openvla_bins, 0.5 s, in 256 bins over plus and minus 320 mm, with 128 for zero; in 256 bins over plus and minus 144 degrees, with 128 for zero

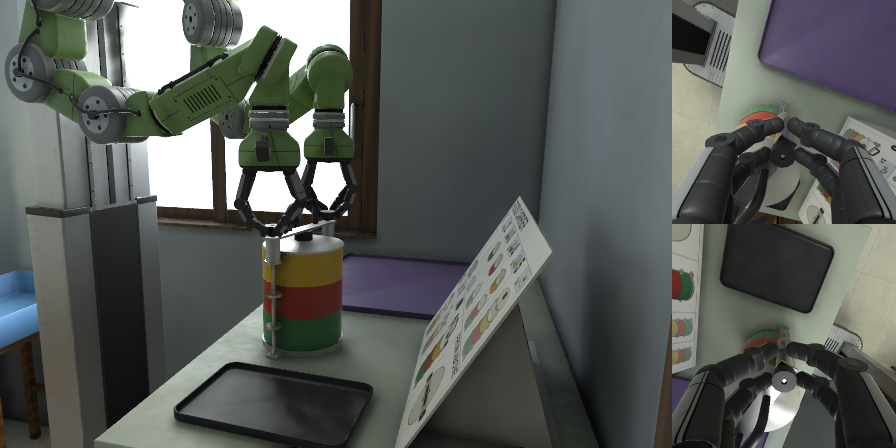R -101 6 806, 0 98 19, -100 0 -3, 6, tips 19 -12 143, 18 10 142, -18 19 146, -18 -19 146. L -15 -29 982, -1 98 19, 100 0 3, 2, tips 18 10 145, 18 -8 144, -18 -20 147, -18 18 147. Base. Camera 384, 1 -98 -19

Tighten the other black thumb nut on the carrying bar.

122 127 132 128 183 139 11 128 128 128 128 128 128 128 128 128 128 128 128 134 129 124 128 183 139 16 128 131 129 128 124 129 128 124 129 128 131 129 128 128 128
